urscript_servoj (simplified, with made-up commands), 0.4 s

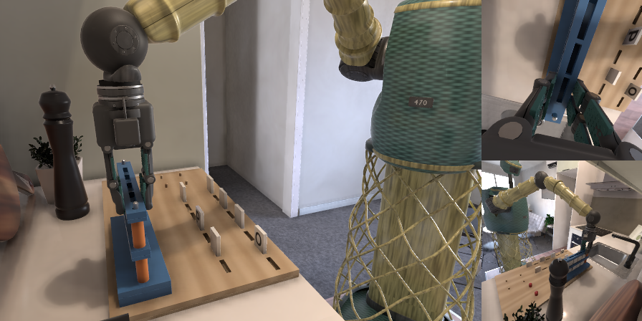R joints 120 -9 -20 63 25 -62 103, 960 -251 171, 0 0 -100, -88 48 0, 28. Torso joints 730. Base. Camera 1230 186 381, -74 -60 -30, -63 78 0
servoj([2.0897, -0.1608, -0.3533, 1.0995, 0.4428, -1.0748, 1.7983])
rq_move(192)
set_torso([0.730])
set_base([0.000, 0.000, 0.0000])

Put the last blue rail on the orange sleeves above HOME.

servoj([2.0864, -0.1600, -0.3534, 1.0975, 0.4428, -1.0733, 1.7990])
rq_move(160)
